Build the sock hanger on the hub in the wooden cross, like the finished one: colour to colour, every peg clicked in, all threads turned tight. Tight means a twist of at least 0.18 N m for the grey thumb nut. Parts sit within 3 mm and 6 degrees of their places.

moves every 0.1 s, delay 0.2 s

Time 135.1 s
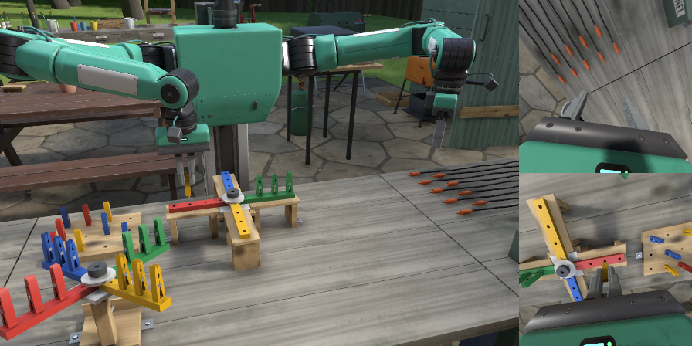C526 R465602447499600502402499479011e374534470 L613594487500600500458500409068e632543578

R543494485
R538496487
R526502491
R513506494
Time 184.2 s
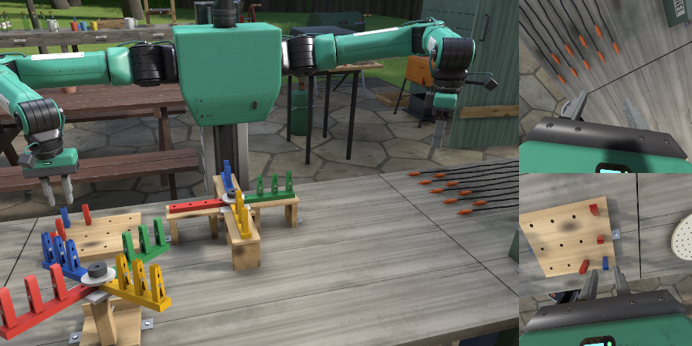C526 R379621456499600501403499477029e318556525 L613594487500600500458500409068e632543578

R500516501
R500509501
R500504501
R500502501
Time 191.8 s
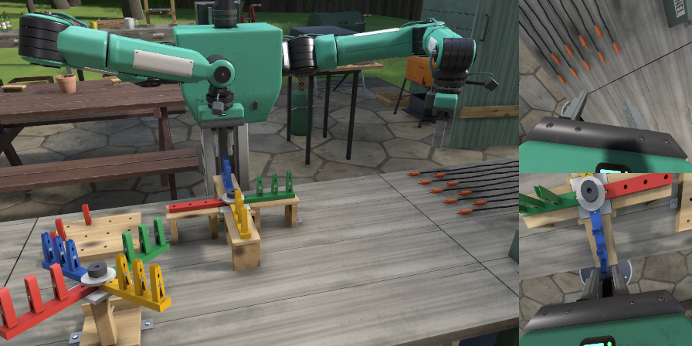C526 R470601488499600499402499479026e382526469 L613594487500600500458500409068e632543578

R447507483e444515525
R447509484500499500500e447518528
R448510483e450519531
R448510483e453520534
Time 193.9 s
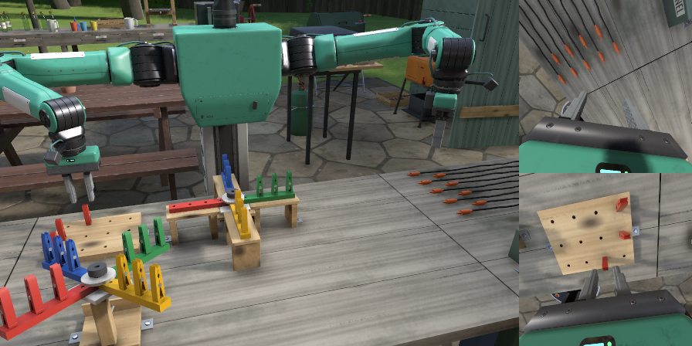C526 R390619458499600500403499477029e321554519 L613594487500600500458500409068e632543578

R500517502500501500495
R500519502
R500516501
R500510501
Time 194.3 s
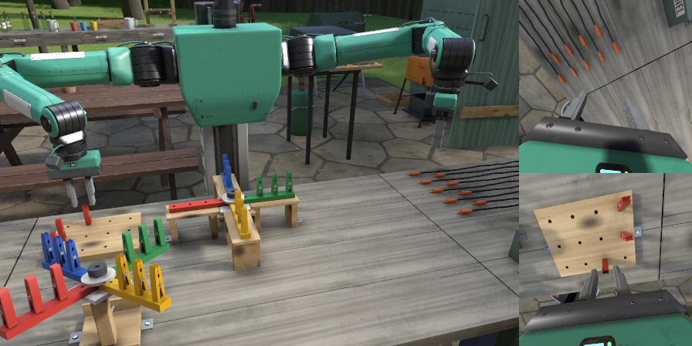C526 R390624459499600500403499477024e321555518 L613594487500600500458500409068e632543578

R500505501
hold
hold
R500499501499500500476
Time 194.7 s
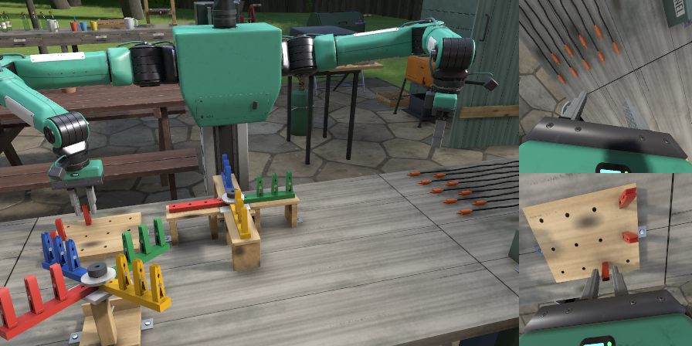C526 R391628458499600500403499477024e322555518 L613594487500600500458500409068e632543578

hold
hold
hold
hold
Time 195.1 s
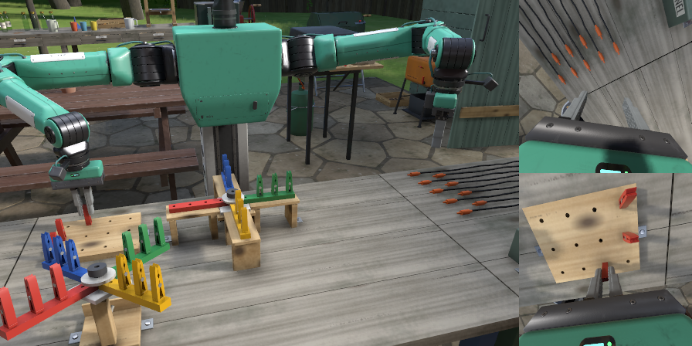C526 R391628458499600499403499477011e321555518 L613594487500600500458500409068e632543578

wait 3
R500500501
hold
hold
R503488501e502493498
R508478500500499500500e503490494
R523475498500491499500e509489482
R536479497501482500500
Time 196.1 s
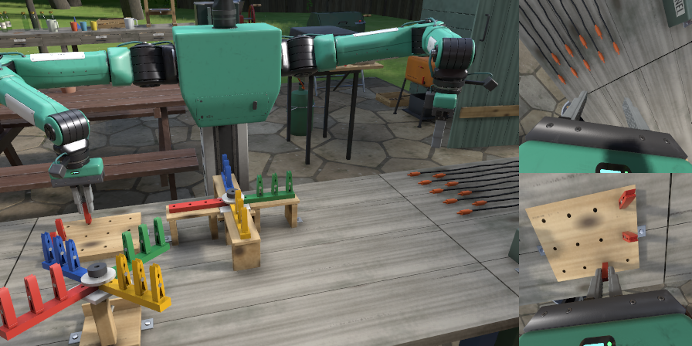C526 R392624458499600499403499477011e322553517 L612594486500600500458500409068e632543578

R544482496501474500500
R548483495500468500500
R549483495500465500500
R549483496500465499500e533481461
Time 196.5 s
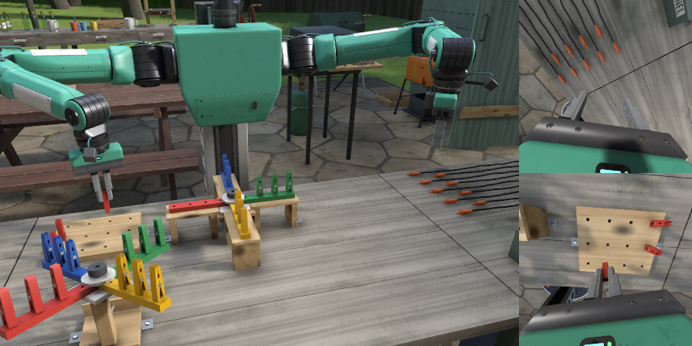C526 R413615456499600499422499438011e331547503 L613594486500600500458500409068e632543578

R549483496500466499500
R548483495500466500500
R548484495500465500500
R548484495500466499500
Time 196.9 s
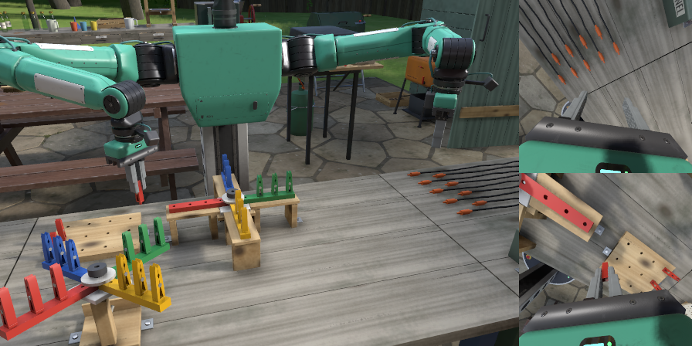C526 R432609455499600500458499409011e346540487 L613594487500600500458500409068e632543578

R548484496500467499500e542487472
R548485496500469500500
R545487496500476500500
R539491497500483499500
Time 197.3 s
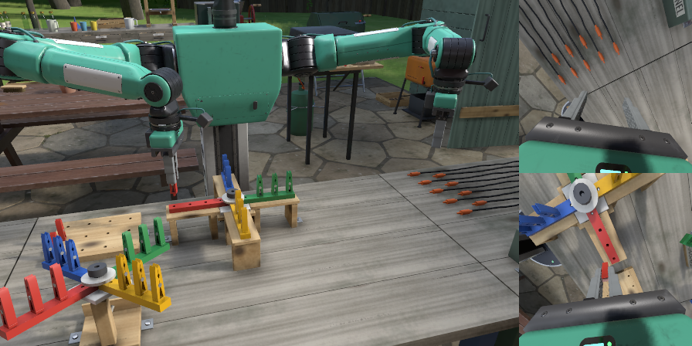C526 R456601453499600500512500401011e365534475 L613594487500600500458500409068e632543578

R526498497500491499500
R514504499
R505504500
hold
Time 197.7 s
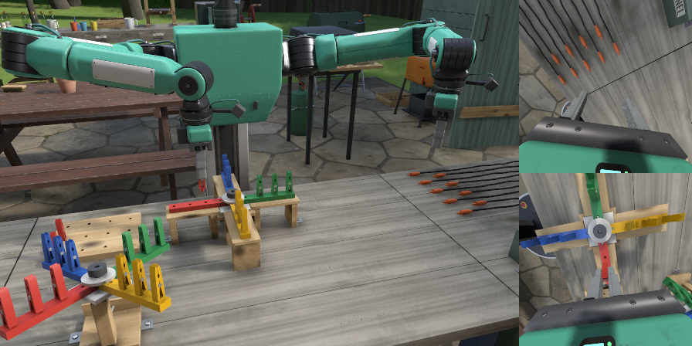C526 R467601452499600500523500403011e376534469 L613594487500600500458500409068e632543578

R499500501499500500500
hold
hold
R499499500
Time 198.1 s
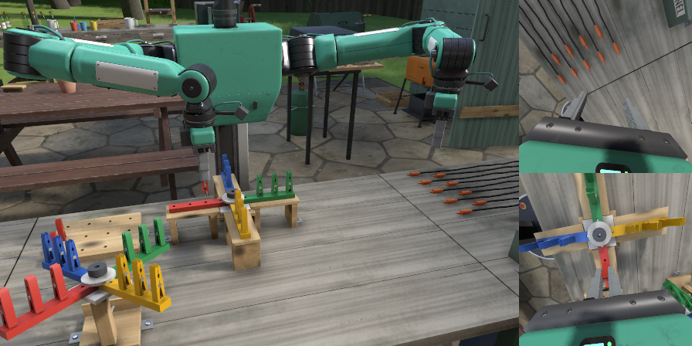C526 R467601452499600499523499403011e377534469 L613594487500600500458500409068e632543578

hold
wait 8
R498499501
hold
hold
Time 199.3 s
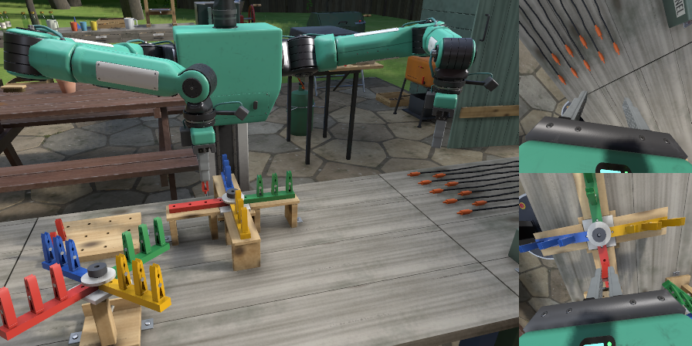C526 R467601452499600499523499403011e377534469 L613594487500600500458500409068e632543578

hold
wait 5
R498508502
R497516502501500499500e501507498
R497515502
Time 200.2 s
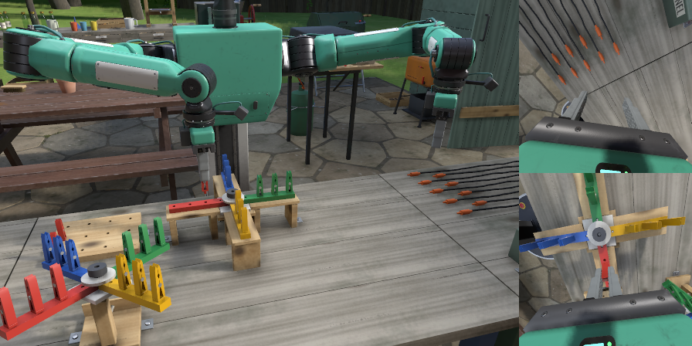C526 R467603452499600499523499403011e376534469 L613594487500600500458500409068e632543578

R498509501
R499505501
R499504501
R499509501
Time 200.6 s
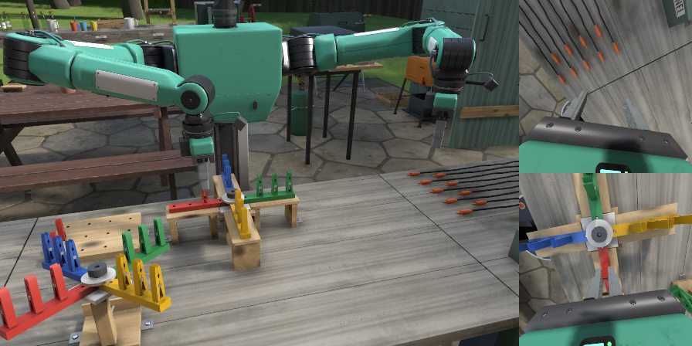C526 R466608452500600500523500403011e376536469 L613594487500600500458500409068e632543578

R499516501
R498516501
hold
R498507501
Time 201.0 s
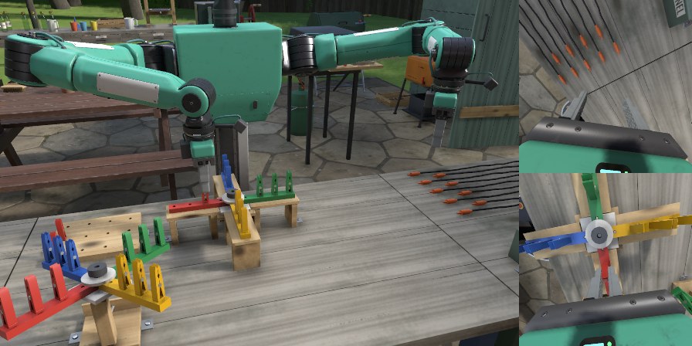C526 R466610452500600499523499403011e376538468 L613594487500600500458500409068e632543578

R498503501
hold
hold
hold
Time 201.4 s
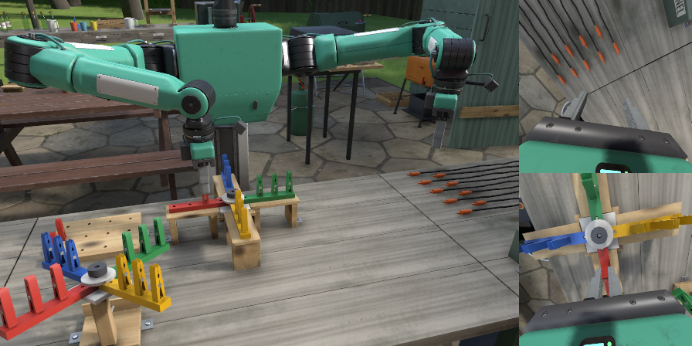C526 R466610452500600500523500403011e376538468 L613594487500600500458500409068e632543578

hold
R499502501500500501515
hold
hold
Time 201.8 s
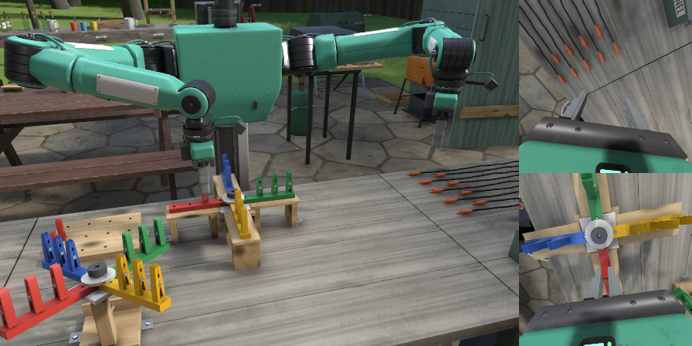C526 R466610452499600500523500403026e376538468 L613594487500600500458500409068e632543578

hold
hold
hold
hold
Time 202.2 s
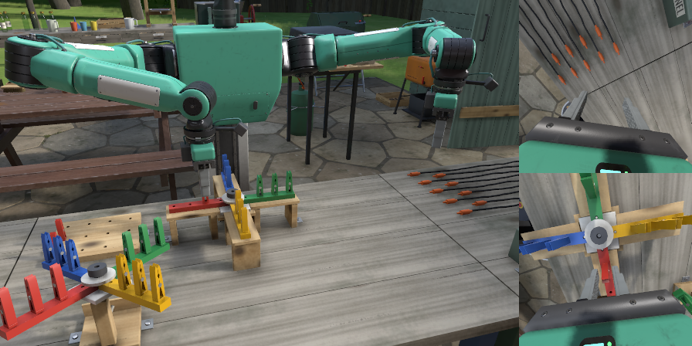C526 R466610452499600500523500403026e377538468 L613594487500600500458500409068e632543578

R498487500
R496474500500501500500
R489474499500508500500
R479482496500515500503e484491510
R465492491500522499500e473496515
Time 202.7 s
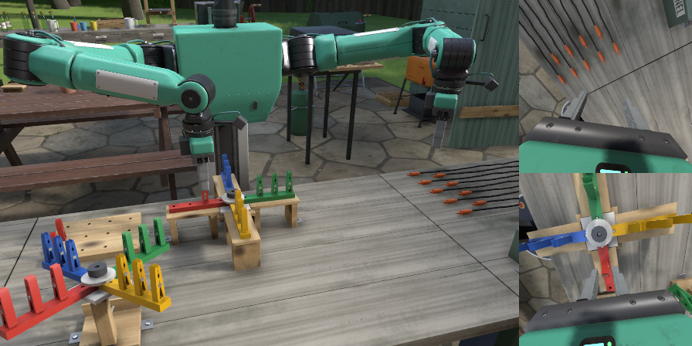C526 R464603452499600500518500402026e374535470 L613594487500600500458500409068e632543578

R454502489500527500500
R449507488500529500500
R449509487499530500500
R449510487499530500500
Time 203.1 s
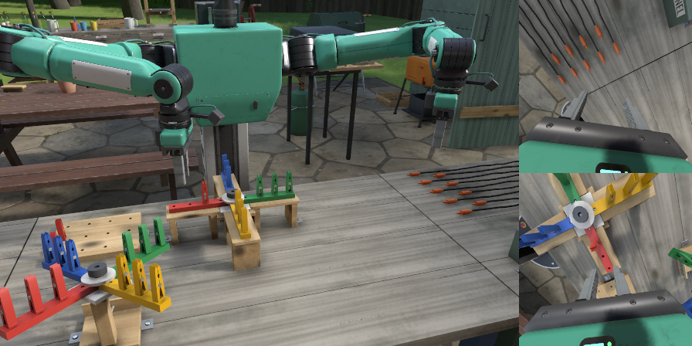C526 R449602448500600500486500401029e360535477 L613594487500600500458500409068e632543578

R449510488500529500500e470509523
R449510488500529501500e474507522
R450509488500529501500e478509520
R450510488500529500500e478510521
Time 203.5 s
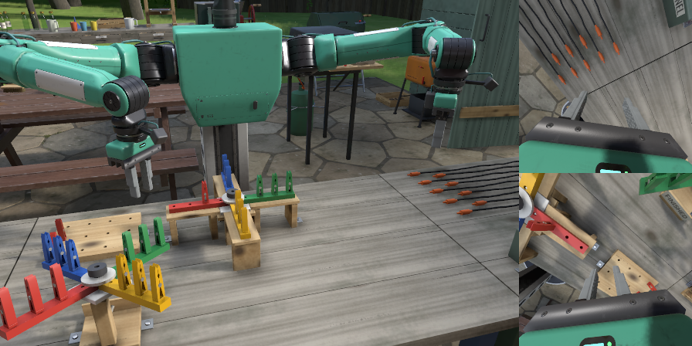C526 R425607440500600500439500421029e345539488 L613594487500600500458500409068e632543578

R450510487499529500500
R450509487499528500500
R450510488500526501500
R453510489500521501500
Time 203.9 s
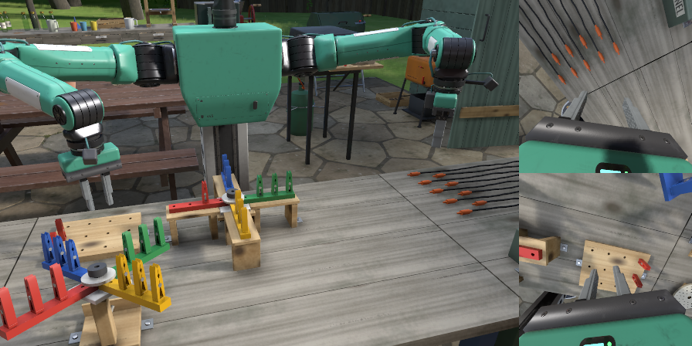C526 R406611435500600500414500450029e335544497 L613594487500600500458500409068e632543578

R459511490500515500500
R472513494499508500500
R486513498
R495508500
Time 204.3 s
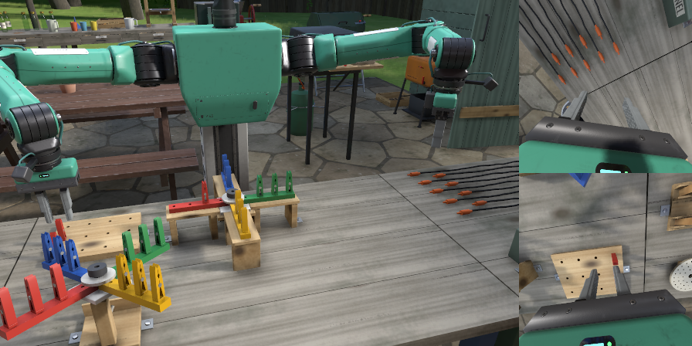C526 R387616429500600500403500476029e330548503 L613594487500600500458500409068e632543578

hold
hold
hold
hold
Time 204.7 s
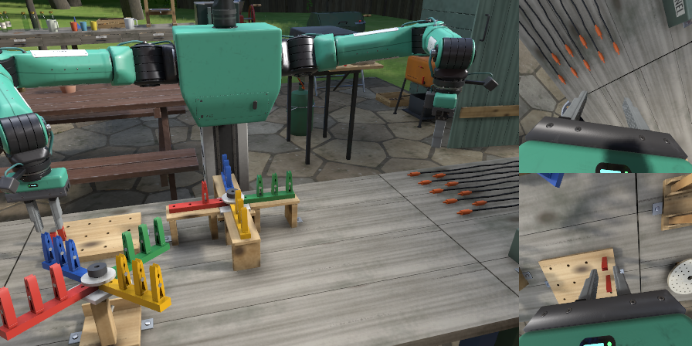C526 R385619429500600499403500477029e330549503 L613594487500600500458500409068e632543578

hold
R501499501
R502499501
hold
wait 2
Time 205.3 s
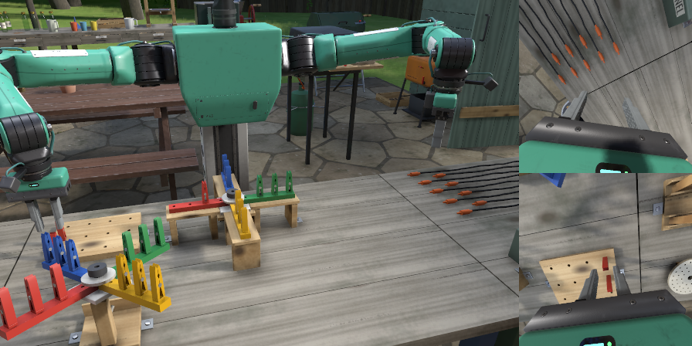C526 R385619429500600499403500476029e330549503 L613594487500600500458500409068e632543578

R500509501e503497496
R500519501500500500495
R500519501
R500515501
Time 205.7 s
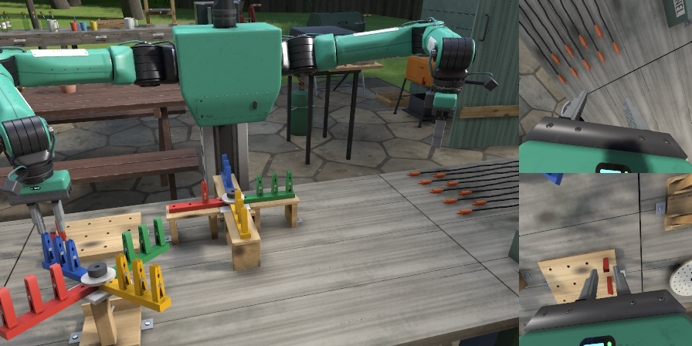C526 R385623429500600499403500476027e331549502 L613594487500600500458500409068e632543578

R500510501500500500500
R499506501
hold
R500499501
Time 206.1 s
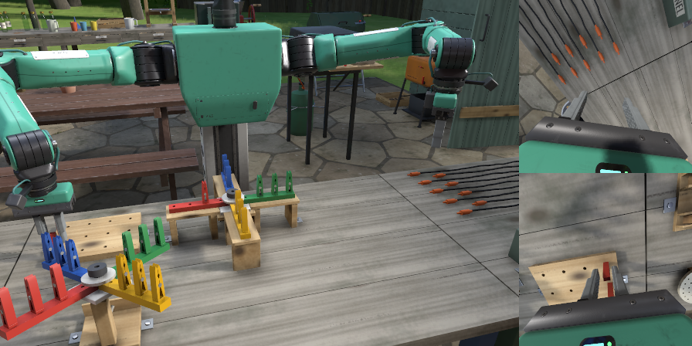C526 R385628429500600500403500476024e331550501 L613594487500600500458500409068e632543578

R500499501500500500476
R500499501
hold
hold
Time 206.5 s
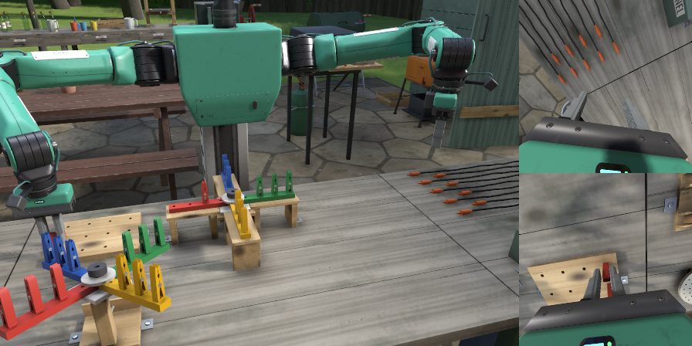C526 R385628429499600500403499476011e331550501 L613594487500600500458500409068e632543578

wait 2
R503487501
R507477503500499500500
R522475507500491500500
R535480511500482500500
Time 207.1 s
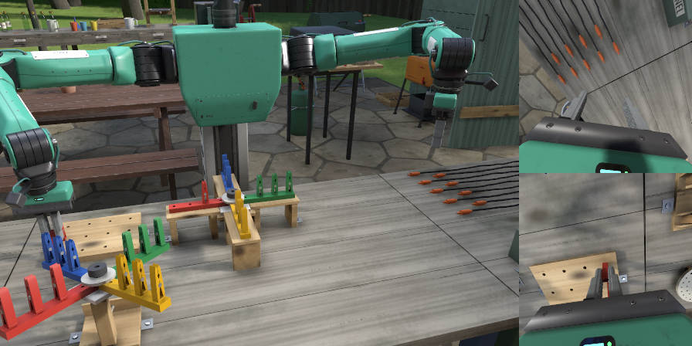C526 R387623430499600500403499474011e331549502 L612594486500600500458500409068e632543578

R543483512500474500500
R546484513500469500500e516489481
R547484513501466500500e519485479
R547484514501465499500
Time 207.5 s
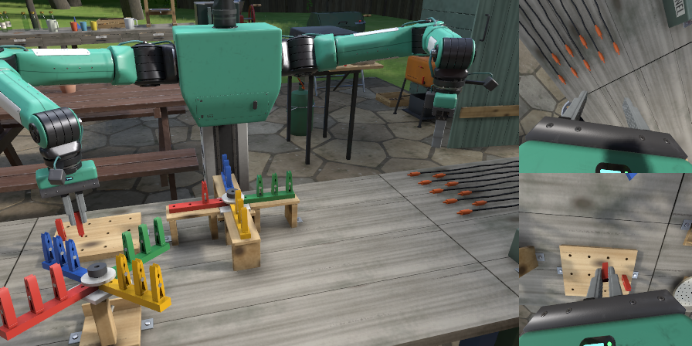C526 R406615435499600499422499438011e336545496 L613594487500600500458500409068e632543578

R548483514500465499500
R547484514500466500500
R547484513500466500500
R547484514501466500500e529487477
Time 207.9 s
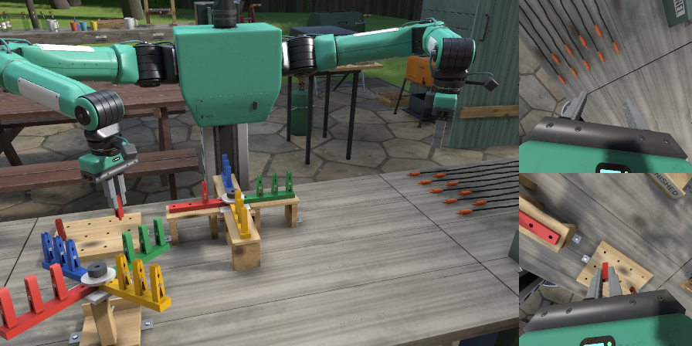C526 R424609440499600499458499409011e345541487 L613594487500600500458500409068e632543578

R547484514501467500500e530486478
R546484513500469499500e532489479
R542486512500476499500e531491481
R537489511500483499500
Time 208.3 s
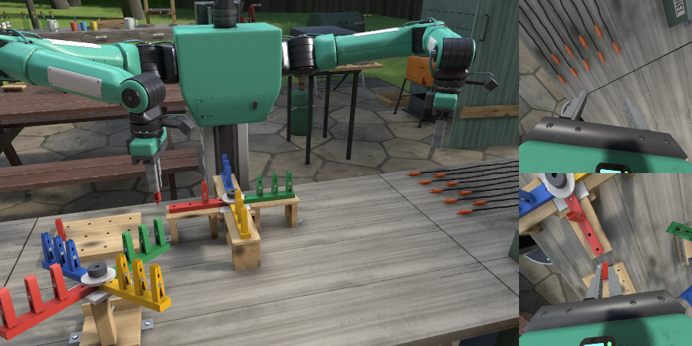C526 R445603447499600500507500400011e359535478 L613594487500600500458500409068e632543578

R526497508500491500500
R514504505
R505504502
R500501501500500499500
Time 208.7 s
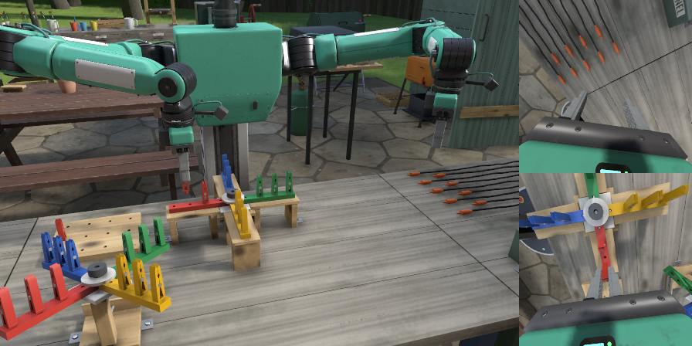C526 R458601450499600500523500403011e368533473 L613594487500600500458500409068e632543578

hold
R499499501
hold
hold
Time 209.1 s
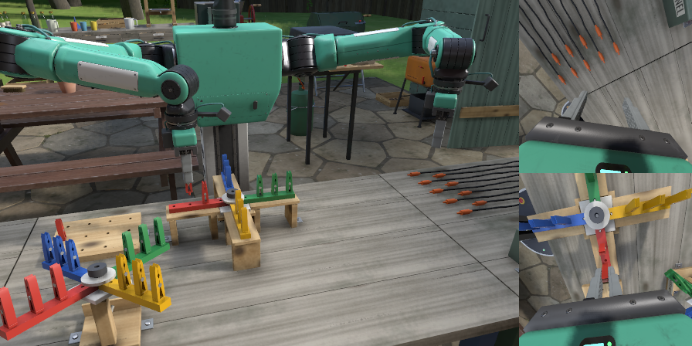C526 R458601450499600500523500403011e369534473 L613594487500600500458500409068e632543578

R498499500
hold
hold
hold
R499500501
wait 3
R499507501
R499515501
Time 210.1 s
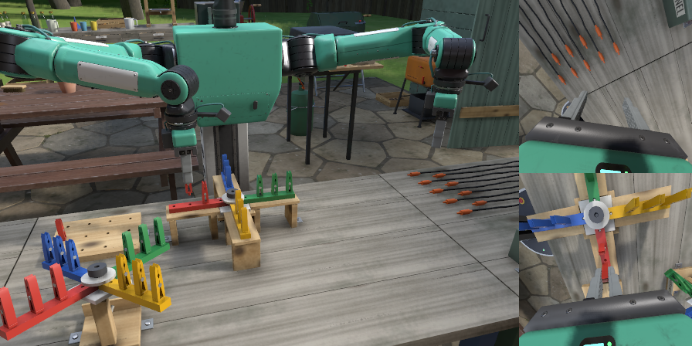C526 R457602450499600500523500403011e368534473 L613594487500600500458500409068e632543578

R499514501
R499509501
R499505501
R499504501
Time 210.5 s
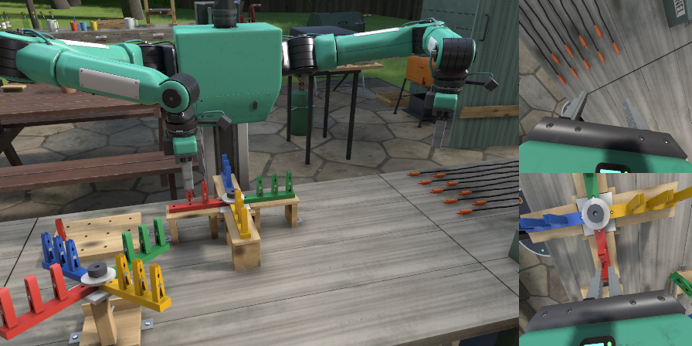C526 R457607450499600500523500403011e369536472 L613594487500600500458500409068e632543578

R499509501
R499514501
R499514501
hold
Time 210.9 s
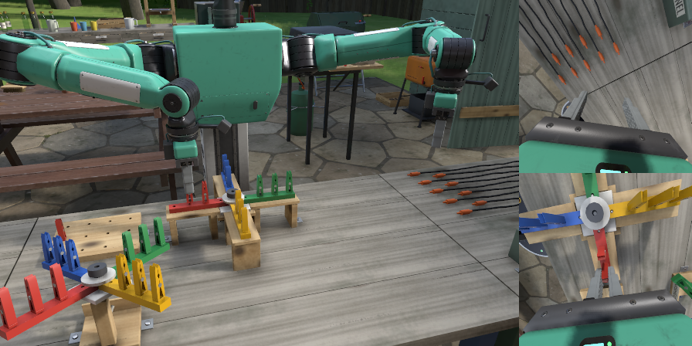C526 R457609450499600499523500403011e369538471 L613594487500600500458500409068e632543578

R499505501
R499502501e501498500
R499501501
hold
